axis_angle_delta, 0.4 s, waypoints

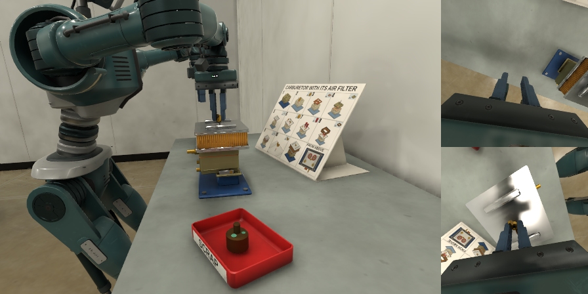R 389 -114 200, 0 -1 -100, -96 26 0, 13. L 346 155 232, 0 0 -100, 19 -98 0, 28. Base. Camera 342 -826 295, 6 97 -25, 100 -8 -5

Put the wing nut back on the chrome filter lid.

right position: 0.0 0.0 -1.0; rotation: 0.41 -0.51 0.75 0.7; gripper: 0.7
left position: 0.0 0.0 0.1
base: 0.0 0.0 0.0
